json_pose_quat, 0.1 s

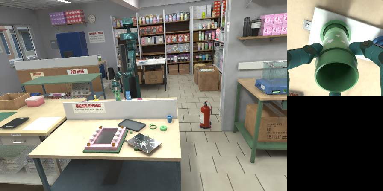R 282 -336 123, -1 1 -100, 71 70 0, 45, tips 0 -29 152, 28 16 152, -27 16 152. Base. Camera 2325 -854 827, -86 37 -35, 42 90 -9
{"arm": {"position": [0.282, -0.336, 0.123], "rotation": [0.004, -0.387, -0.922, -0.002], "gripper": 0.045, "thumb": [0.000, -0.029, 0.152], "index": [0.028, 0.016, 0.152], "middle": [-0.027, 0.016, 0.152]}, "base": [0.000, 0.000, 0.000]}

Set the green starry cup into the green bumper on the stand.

{"arm": {"position": [0.282, -0.336, 0.114], "rotation": [0.003, -0.387, -0.922, -0.001], "gripper": 0.030, "thumb": [0.000, -0.009, 0.144], "index": [0.001, 0.000, 0.138], "middle": [-0.002, 0.001, 0.139]}}
